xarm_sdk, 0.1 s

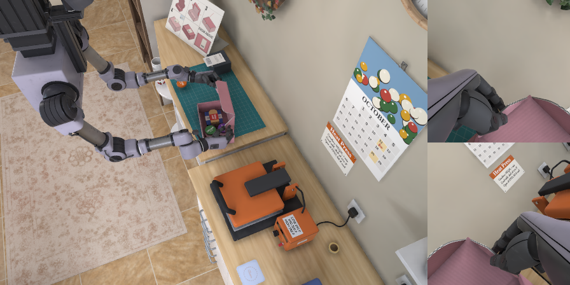R 666 -133 173, 56 82 -15, 82 -57 0, 0, tips 15 40 125, 21 54 127, 5 54 124, -12 42 56, -28 39 51. L 672 136 172, 52 -84 -15, -85 -52 -1, 0, tips 15 -39 124, 21 -52 125, 5 -52 124, -12 -42 56, -28 -39 52. Base. Camera 481 -1073 1497, 7 55 -83, 99 -16 -3
right.set_servo_cartesian([665.8, -132.9, 173.0, 179.5, -81.6, 56.1])
right.set_gripper_position(0)
right.move_thumb(14.9, 39.8, 124.8)
right.move_index(21.0, 54.1, 126.7)
right.move_middle(5.0, 54.0, 124.2)
right.move_ring(-11.7, 42.1, 56.1)
right.move_little(-27.6, 39.4, 51.1)
left.set_servo_cartesian([671.9, 135.9, 172.4, -175.8, -81.2, -62.4])
left.set_gripper_position(0)
left.move_thumb(15.2, -38.5, 123.9)
left.move_index(20.9, -52.5, 125.3)
left.move_middle(5.0, -52.4, 123.8)
left.move_ring(-11.7, -42.1, 56.4)
left.move_little(-27.5, -39.2, 51.6)
base.move(0.0, 0.0, 0.0)

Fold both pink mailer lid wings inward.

right.set_servo_cartesian([666.3, -124.6, 173.2, 182.0, -81.9, 54.8])
right.move_thumb(16.9, 60.8, 116.8)
right.move_index(20.0, 40.2, 121.7)
right.move_middle(5.0, 46.1, 121.2)
right.move_ring(-11.6, 42.2, 56.0)
right.move_little(-27.4, 39.7, 50.8)
left.set_servo_cartesian([671.9, 127.2, 172.5, -178.4, -81.5, -61.1])
left.move_thumb(17.2, -57.5, 116.9)
left.move_index(19.9, -42.5, 121.3)
left.move_middle(5.0, -43.4, 120.8)
left.move_ring(-11.7, -43.1, 55.5)
left.move_little(-27.5, -40.1, 50.7)
base.move(0.1, -0.1, 0.0)
